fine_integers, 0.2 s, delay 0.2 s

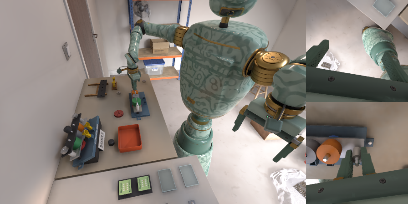R 346 -331 972, 0 -1 -100, -11 -99 1, 17. L 301 379 1176, 0 0 -100, 0 -100 0, 110. Base. Camera 695 433 1528, -43 -65 -63, -84 54 2
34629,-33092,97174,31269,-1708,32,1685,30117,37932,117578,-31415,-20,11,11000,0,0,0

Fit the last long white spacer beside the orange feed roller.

34566,-33061,96358,31300,-1707,24,901,30099,37950,117576,-31417,-20,4,11000,-2,1,1
